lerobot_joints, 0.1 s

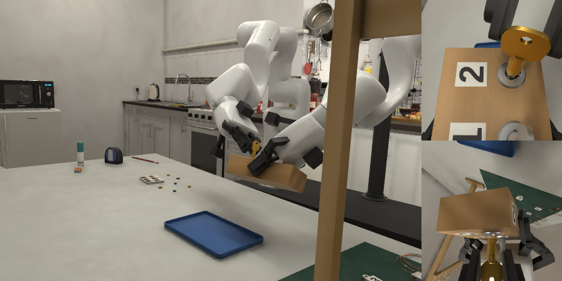R joints 18 1 3 130 97 41 31, 541 -36 192, 35 83 -43, -90 18 -40, 21. L joints 34 7 -6 125 76 19 -129, 575 48 146, 43 -58 -69, -89 -16 -42, 80. Camera 1143 513 325, -65 -74 -15, -75 66 3
{"right_j1.pos": 17.7, "right_j2.pos": 0.7, "right_j3.pos": 3.0, "right_j4.pos": 129.8, "right_j5.pos": 96.7, "right_j6.pos": 41.2, "right_j7.pos": 30.7, "right_grip.pos": 23, "left_j1.pos": 34.1, "left_j2.pos": 7.4, "left_j3.pos": -6.1, "left_j4.pos": 124.5, "left_j5.pos": 76.0, "left_j6.pos": 18.9, "left_j7.pos": -128.6, "left_grip.pos": 89}

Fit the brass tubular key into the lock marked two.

{"right_j1.pos": 17.6, "right_j2.pos": 1.2, "right_j3.pos": 3.0, "right_j4.pos": 129.6, "right_j5.pos": 97.1, "right_j6.pos": 41.3, "right_j7.pos": 30.2, "right_grip.pos": 0, "left_j1.pos": 34.1, "left_j2.pos": 7.2, "left_j3.pos": -6.2, "left_j4.pos": 124.6, "left_j5.pos": 75.8, "left_j6.pos": 19.0, "left_j7.pos": -128.4, "left_grip.pos": 78}
